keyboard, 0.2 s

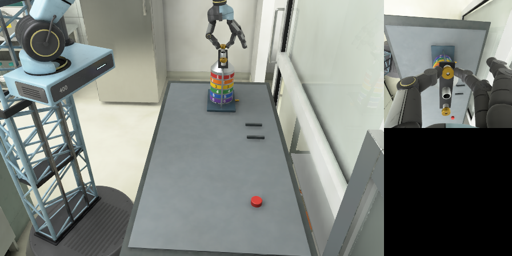R 134 527 1427, 11 99 -2, 99 -12 -8, 21, tips 0 -23 175, 30 94 176, 0 21 178, -30 95 176. Base. Camera 787, -1 57 82, 100 1 0

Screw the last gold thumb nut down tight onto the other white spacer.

> e3 x15
